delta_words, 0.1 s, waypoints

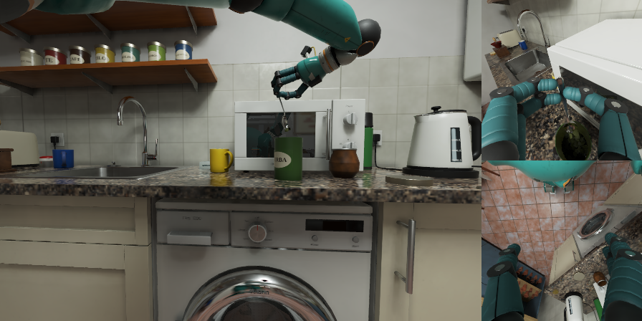R 146 -308 56, 0 100 0, -65 0 76, 126, tips 0 -75 146, 12 74 147, -12 74 147. L 117 -183 573, -68 32 66, 73 20 65, 4, tips 0 11 129, 12 -14 130, -12 -7 130. Camera 82, 0 5 100, 100 0 0

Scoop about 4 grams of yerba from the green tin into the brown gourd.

R right 0 L down 17 tipaway 1 close 2t500498499i500501500m500502499
